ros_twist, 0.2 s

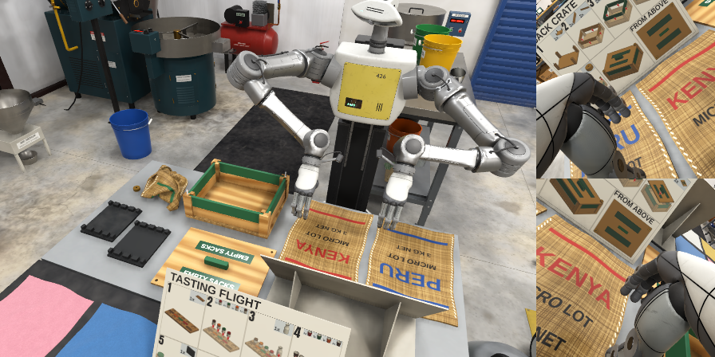R 618 -103 107, 2 0 -100, 100 -4 2, 69, tips 12 8 134, 25 93 135, 6 93 135, -11 94 131. L 609 152 144, 1 0 -100, -100 6 -1, 70, tips 12 -8 134, 25 -93 136, 6 -94 135, -11 -94 131. Base. Camera 1537 58 918, -76 -25 -60, -33 94 2

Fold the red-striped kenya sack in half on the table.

right_twist: {linear: {x: 0.043, y: -0.049, z: -0.077}, angular: {x: -0.01, y: 0.03, z: 0.03}}
right_gripper: {position: 0.068}
right_thumb: {thumb_x: 0.000, thumb_y: 0.000, thumb_z: 0.000}
right_index: {index_x: 0.000, index_y: 0.000, index_z: 0.000}
right_middle: {middle_x: 0.000, middle_y: 0.000, middle_z: 0.000}
right_ring: {ring_x: 0.000, ring_y: 0.000, ring_z: 0.000}
left_twist: {linear: {x: 0.054, y: -0.158, z: -0.095}, angular: {x: 0.02, y: -0.03, z: 0.08}}
left_gripper: {position: 0.070}
left_thumb: {thumb_x: 0.000, thumb_y: 0.000, thumb_z: 0.000}
left_index: {index_x: 0.000, index_y: 0.000, index_z: 0.000}
left_middle: {middle_x: 0.000, middle_y: 0.000, middle_z: 0.000}
left_ring: {ring_x: 0.000, ring_y: 0.000, ring_z: 0.000}
cmd_vel: {linear: {x: 0.000, y: 0.000}, angular: {z: 0.00}}
